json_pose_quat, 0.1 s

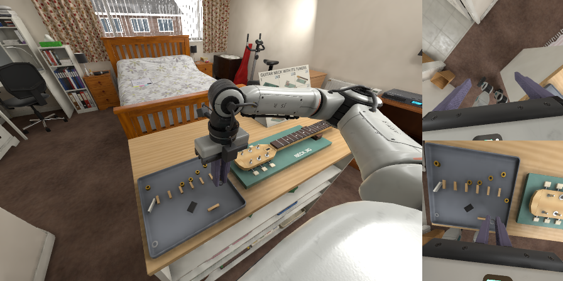R 362 -218 93, 0 1 -100, -9 -100 -1, 15. L 440 322 202, 0 0 -100, 74 -68 0, 128. Base. Camera 143 -46 466, 66 -42 -62, -54 -84 0
{"right": {"position": [0.362, -0.218, 0.093], "rotation": [0.004, -0.999, 0.043, 0.001], "gripper": 0.015}, "left": {"position": [0.440, 0.322, 0.202], "rotation": [0.000, 0.915, 0.403, -0.003], "gripper": 0.128}, "base": [0.000, 0.000, 0.000]}

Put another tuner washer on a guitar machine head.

{"right": {"position": [0.383, -0.270, 0.093], "rotation": [0.001, -0.999, 0.043, 0.000], "gripper": 0.012}, "left": {"rotation": [-0.001, 0.915, 0.403, -0.002]}}
